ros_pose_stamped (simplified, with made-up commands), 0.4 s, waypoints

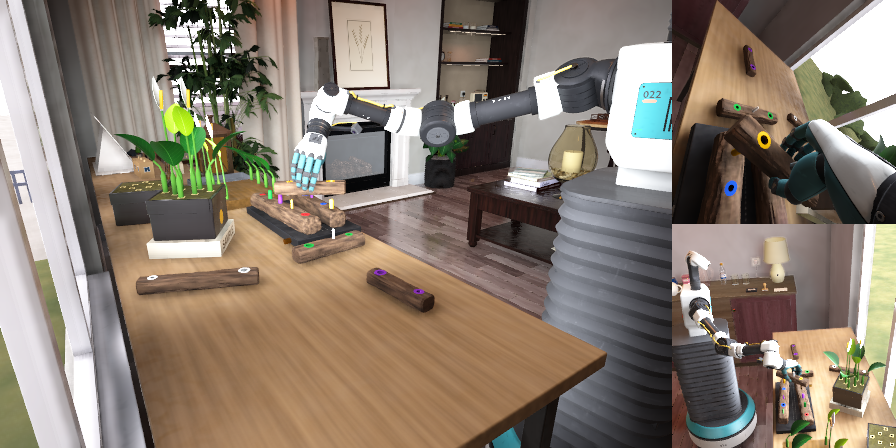R 488 -639 131, 25 -7 -97, 68 72 13, 37, tips 15 21 125, 21 72 126, 4 73 126, -12 71 122, -28 68 109. Base. Camera 1129 211 383, -62 -72 -32, -76 65 -2
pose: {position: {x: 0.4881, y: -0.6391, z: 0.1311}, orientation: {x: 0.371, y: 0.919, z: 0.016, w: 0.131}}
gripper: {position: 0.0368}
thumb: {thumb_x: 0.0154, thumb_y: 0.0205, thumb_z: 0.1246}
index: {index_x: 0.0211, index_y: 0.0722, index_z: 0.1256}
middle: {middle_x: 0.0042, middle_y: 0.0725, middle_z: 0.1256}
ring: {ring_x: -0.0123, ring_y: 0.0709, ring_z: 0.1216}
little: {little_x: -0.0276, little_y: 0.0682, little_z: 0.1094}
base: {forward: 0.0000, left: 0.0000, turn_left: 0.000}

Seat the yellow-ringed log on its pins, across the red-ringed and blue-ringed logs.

pose: {position: {x: 0.4871, y: -0.6367, z: 0.1317}, orientation: {x: 0.371, y: 0.919, z: 0.015, w: 0.131}}
gripper: {position: 0.0217}
thumb: {thumb_x: 0.0157, thumb_y: 0.0447, thumb_z: 0.1185}
index: {index_x: 0.0204, index_y: 0.0589, index_z: 0.1227}
middle: {middle_x: 0.0038, middle_y: 0.0644, middle_z: 0.1235}
ring: {ring_x: -0.0126, ring_y: 0.0675, ring_z: 0.1211}
little: {little_x: -0.0275, little_y: 0.0677, little_z: 0.1094}
base: {forward: -0.0001, left: -0.0001, turn_left: 0.000}
